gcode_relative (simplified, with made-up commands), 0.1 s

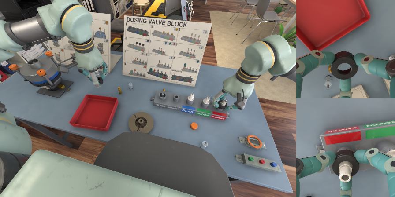R 466 -216 65, 0 0 -100, 63 78 0, 31, tips 0 -24 146, 21 10 146, -20 12 145. L 409 320 134, 5 10 -99, -7 99 9, 32, tips 0 22 146, 22 -13 146, -21 -12 146. Base. Head 14 52. Camera 99 19 489, 59 15 -79, 25 -97 0

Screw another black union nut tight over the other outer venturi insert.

T1 G91 G1 X0.1 Y-0.9 Z0.1 A0.0 B0.1 C0.8 S16.3
T1 M100 (thumb) 0.0 -4.8 1.9
T1 M100 (index) 7.4 0.7 4.1
T1 M100 (middle) -4.7 4.3 4.1
T2 G91 G1 X0.0 Y0.0 Z0.0 A0.0 B0.0 C0.0 S16.9
